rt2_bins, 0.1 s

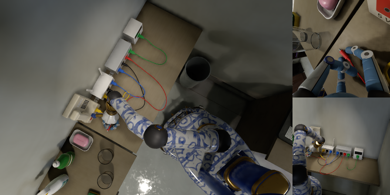R 457 392 21, -30 57 -76, 35 -68 -65, 31, tips 0 29 102, 18 11 147, -18 10 147. Base. Camera 332 203 1360, 9 -7 -99, -64 -77 -1

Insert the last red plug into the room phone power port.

0 128 128 128 128 128 128 199 128 128 128 128 129 128 128 128 128 128 128 128
